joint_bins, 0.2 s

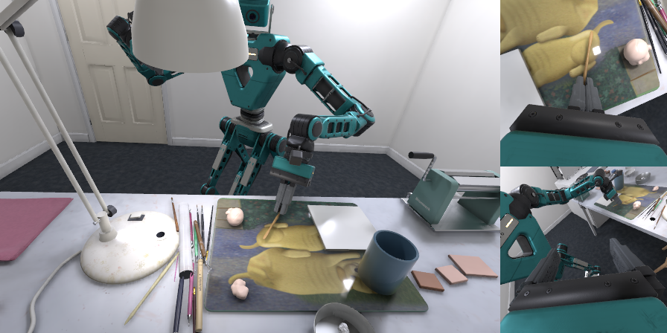R joints 56 35 -32 102 -58 90 -31, 386 -64 304, -34 84 -42, 93 25 -26, 94. L joints -3 60 3 105 -130 74 24, 443 470 34, 43 10 -90, 22 -98 0, 5. Torso joints 130. Camera 845 673 394, -69 -54 -49, -65 76 8

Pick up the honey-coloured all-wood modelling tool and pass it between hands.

128 128 128 128 128 128 128 255 148 133 123 136 132 149 142 16 128
